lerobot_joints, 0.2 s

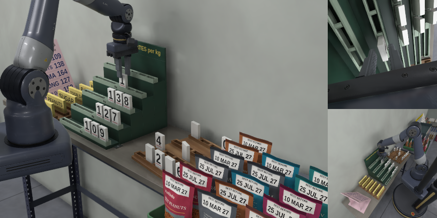R joints -27 31 88 1 61 100, 452 206 212, -1 1 -100, -96 -29 0, 27. Torso joints 498. Base. Camera -165 -1448 762, 40 84 -37, 90 -43 -2
{"j1.pos": -27.2, "j2.pos": 30.6, "j3.pos": 87.8, "j4.pos": 1.0, "j5.pos": 61.4, "j6.pos": 99.9, "grip.pos": 24, "t1.pos": 498.3, "forward.pos": 0.0, "left.pos": 0.0, "turn_left.pos": 0.0}

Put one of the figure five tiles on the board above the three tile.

{"j1.pos": -23.0, "j2.pos": 28.9, "j3.pos": 88.4, "j4.pos": 1.0, "j5.pos": 62.6, "j6.pos": 95.8, "grip.pos": 24, "t1.pos": 498.3, "forward.pos": 0.0, "left.pos": -0.1, "turn_left.pos": 0.0}
